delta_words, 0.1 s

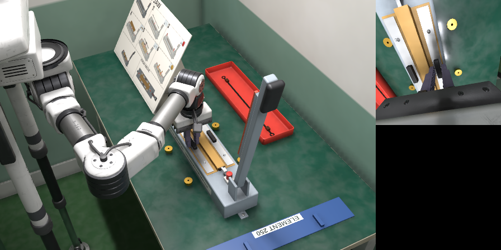R -19 977 964, 0 100 1, -91 0 -42, 17. Base. Camera 1055, -2 69 73, 100 3 0

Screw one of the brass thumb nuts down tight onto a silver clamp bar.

R up 6 open 9
